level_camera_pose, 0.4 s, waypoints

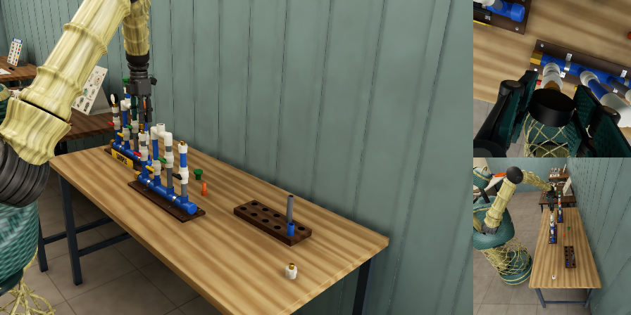R -348 426 1489, 0 100 0, 66 0 -75, 42. Base. Camera 720, 1 36 93, 100 -3 0
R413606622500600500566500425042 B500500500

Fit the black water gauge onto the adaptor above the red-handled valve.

R413611622500600500566500425032
